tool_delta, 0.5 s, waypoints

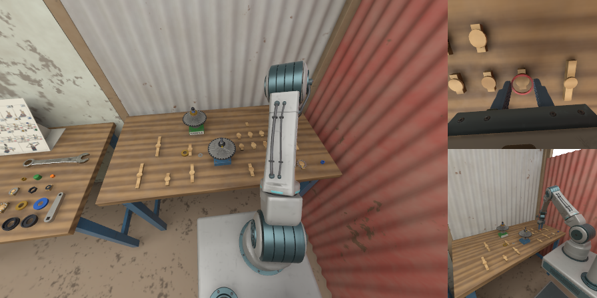R 309 688 600, 0 100 1, 99 0 13, 41. Base. Head -7 52. Camera 732, 0 79 61, 100 0 0

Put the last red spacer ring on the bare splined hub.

R490440404500500500489 B500500500
